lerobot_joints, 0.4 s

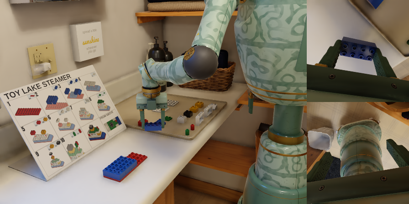R joints -1 2 -43 96 38 -114 80, 250 -35 14, 0 0 -100, 0 -100 0, 110. L joints -48 22 35 115 69 -94 0, 86 486 63, 1 0 -100, -15 -99 0, 62. Torso joints 527. Base. Camera -943 589 522, 94 -10 -34, -12 -99 -5
{"right_j1.pos": -0.9, "right_j2.pos": 1.7, "right_j3.pos": -42.6, "right_j4.pos": 96.0, "right_j5.pos": 37.5, "right_j6.pos": -114.2, "right_j7.pos": 80.3, "right_grip.pos": 100, "left_j1.pos": -48.4, "left_j2.pos": 22.2, "left_j3.pos": 35.2, "left_j4.pos": 114.5, "left_j5.pos": 69.1, "left_j6.pos": -94.1, "left_j7.pos": 0.1, "left_grip.pos": 57, "t1.pos": 527.0, "forward.pos": 0.0, "left.pos": 0.0, "turn_left.pos": 0.0}

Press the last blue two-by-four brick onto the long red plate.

{"right_j1.pos": -0.8, "right_j2.pos": 1.7, "right_j3.pos": -42.6, "right_j4.pos": 95.8, "right_j5.pos": 37.5, "right_j6.pos": -114.0, "right_j7.pos": 80.3, "right_grip.pos": 100, "left_j1.pos": -52.7, "left_j2.pos": 15.7, "left_j3.pos": 48.5, "left_j4.pos": 106.5, "left_j5.pos": 73.9, "left_j6.pos": -90.9, "left_j7.pos": -37.6, "left_grip.pos": 48, "t1.pos": 527.7, "forward.pos": 0.1, "left.pos": -0.1, "turn_left.pos": 0.0}
